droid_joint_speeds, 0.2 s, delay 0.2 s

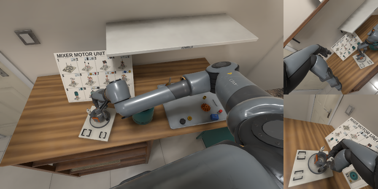R joints 55 46 -82 118 24 -54 75, 486 54 1051, -3 15 -99, 87 49 5, 8, tips 17 34 123, 24 57 125, 6 59 124, -13 42 56. L joints 15 89 44 124 110 -103 25, 390 328 1486, 0 1 -100, -94 34 0, 96, tips 17 13 122, 29 -106 123, 6 -107 125, -18 -107 121. Torso joints 844. Base. Head -20 54. Camera 120 -25 1590, 56 -20 -80, -34 -94 0

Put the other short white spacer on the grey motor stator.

[-0.05, -0.02, -0.02, -0.05, -0.06, 0.03, 0.01, 1.00, 0.000, 0.000, 0.000, 0.000, 0.000, 0.000, 0.000, 0.000, 0.000, 0.000, 0.000, 0.000, 0.00, 0.00, 0.00, 0.01, 0.00, 0.00, 0.01, 0.00, 0.000, 0.000, 0.000, 0.000, 0.000, 0.000, 0.000, 0.000, 0.000, 0.000, 0.000, 0.000, 0.001, 0.000, 0.000, 0.00, 0.00, 0.00]
